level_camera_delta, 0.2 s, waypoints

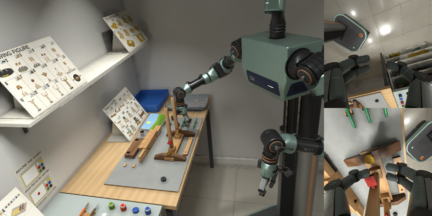R 2 892 1580, -5 100 -5, 86 2 -51, 31, tips 0 -25 130, 12 23 131, -12 24 131. L 303 813 830, -7 100 2, -63 -3 -78, 32, tips 0 25 130, 12 -24 131, -12 -24 131. Base. Camera 992, -6 42 90, 99 15 0

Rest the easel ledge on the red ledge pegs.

R499500495500499500501t500499500i500500500m500500500 L500500500500500500500t500500501i500500500m500500500 B500500500
